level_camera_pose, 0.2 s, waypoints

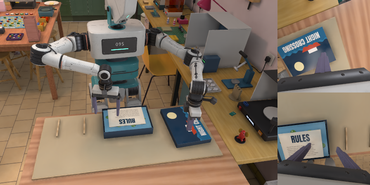R -136 839 904, 0 100 0, -100 0 8, 110. L 298 831 797, 4 100 0, -2 0 -100, 0. Base. Camera 931, 3 61 79, 100 -5 0
R466710476500600500400500508110 L574708449504600500498500400000 B500500500

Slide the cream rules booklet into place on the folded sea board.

B500500563
